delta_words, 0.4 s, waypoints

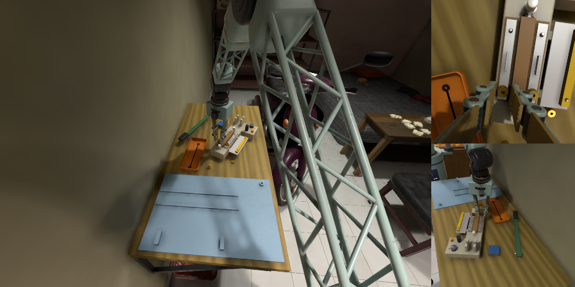R 20 666 775, 0 100 0, 86 0 -51, 27. Camera 760, 0 68 74, 100 0 0

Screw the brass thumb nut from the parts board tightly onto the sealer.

R right 0 ccw 39
